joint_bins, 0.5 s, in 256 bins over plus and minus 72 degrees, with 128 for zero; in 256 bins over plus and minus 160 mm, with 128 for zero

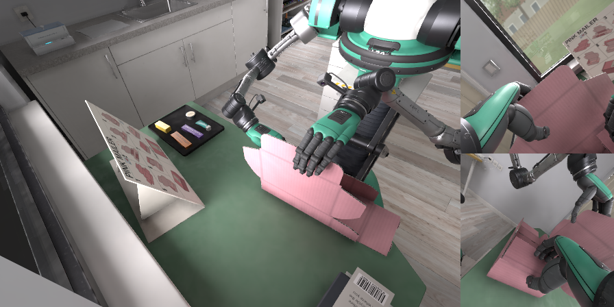R joints 45 38 -39 87 102 -71 -67, 498 -86 82, -1 35 -94, 1 94 35, 45, tips 15 17 125, 21 77 126, 4 76 125, -12 77 122, -27 80 109. L joints 49 22 -43 116 4 -81 44, 578 42 228, 43 -4 -90, -90 10 -43, 59, tips 15 -9 125, 21 -82 126, 4 -84 125, -13 -85 121, -27 -85 110. Torso joints 229. Base. Camera 940 192 643, -46 -53 -71, -69 72 -9

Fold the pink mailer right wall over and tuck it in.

128 128 128 128 128 128 128 119 128 128 128 128 128 128 128 129 128 128 128 128 128 128 128 126 128 129 140 130 113 129 158 128 128 128 128 126 128 128 128 128 128 128 128 128 128 128 128 128 128 128
